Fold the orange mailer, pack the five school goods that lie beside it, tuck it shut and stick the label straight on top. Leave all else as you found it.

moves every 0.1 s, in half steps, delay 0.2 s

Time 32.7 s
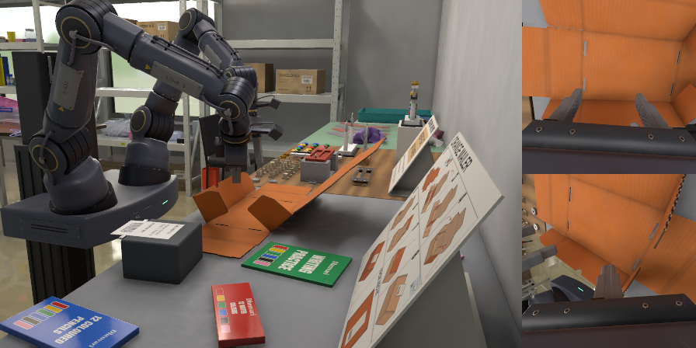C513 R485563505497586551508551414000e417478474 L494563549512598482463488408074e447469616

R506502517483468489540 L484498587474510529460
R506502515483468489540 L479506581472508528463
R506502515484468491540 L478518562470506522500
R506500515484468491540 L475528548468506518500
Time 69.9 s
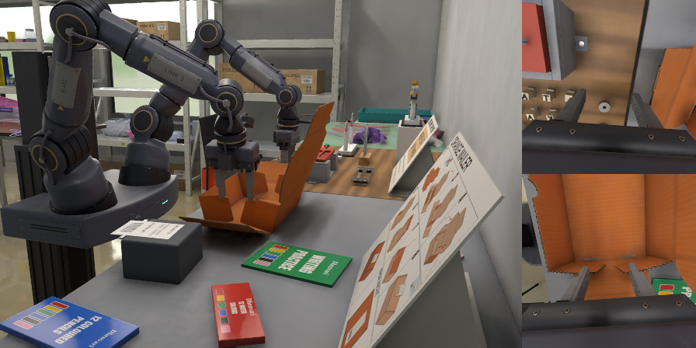C513 R486571495507598519595500468059e414477474 L521577597500600500468501405070e459476619

R499518503 L471434423
R498512501 L470448419
L471464421
R498508501 L471482421
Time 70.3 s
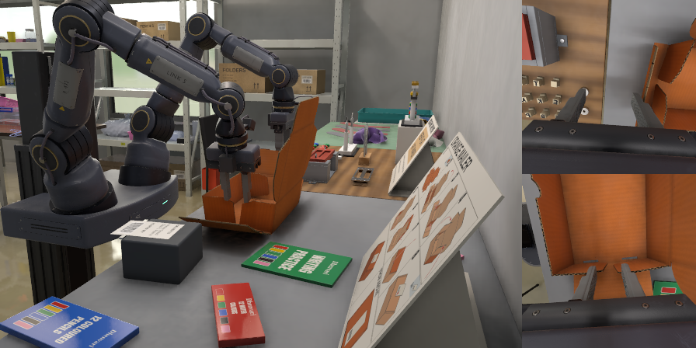C513 R486573496506598519595500468038e415478474 L516562582501600500468501405070e453472616

L471498423
L473512429
L475522434
L478532440
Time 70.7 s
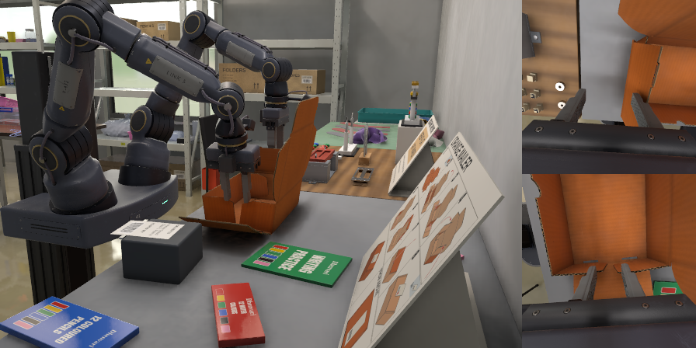C513 R486573496507598519595500468038e415478474 L510559566500600501468501405070e452471611

L481540449e521514471
L487544460498500494500
L494548472495500487500
L501550487492500478500
